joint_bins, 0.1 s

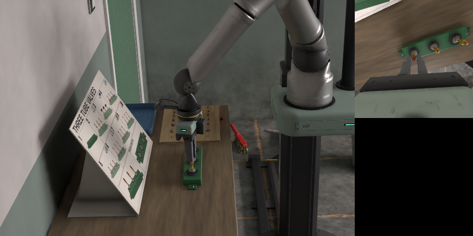R joints 24 38 -35 111 32 41 26, 340 -377 81, 0 0 -100, -97 24 0, 16. Torso joints 521. Base. Camera 1824 -294 893, -90 -7 -42, -5 100 -6

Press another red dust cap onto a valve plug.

126 125 126 129 126 131 129 53 128 128 128 128
